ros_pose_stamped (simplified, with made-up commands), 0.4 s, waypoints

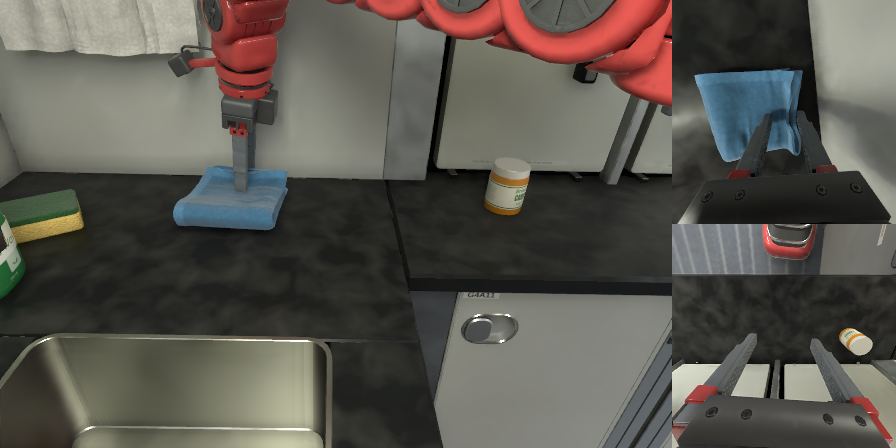R 617 5 177, 0 0 -100, 0 100 0, 80. L 640 588 40, 20 13 -97, 98 0 20, 36. Camera 58 408 324, 85 6 -53, 9 -100 3
right_pose: {position: {x: 0.6168, y: 0.0051, z: 0.1770}, orientation: {x: 0.000, y: -1.000, z: 0.001, w: 0.001}}
right_gripper: {position: 0.0800}
left_pose: {position: {x: 0.6400, y: 0.5876, z: 0.0399}, orientation: {x: 0.697, y: 0.707, z: 0.116, w: 0.025}}
left_gripper: {position: 0.0363}

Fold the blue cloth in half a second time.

right_pose: {position: {x: 0.6169, y: 0.0051, z: 0.1770}, orientation: {x: 0.000, y: -1.000, z: 0.001, w: 0.001}}
left_pose: {position: {x: 0.6308, y: 0.5899, z: 0.0998}, orientation: {x: 0.700, y: 0.707, z: 0.103, w: 0.006}}
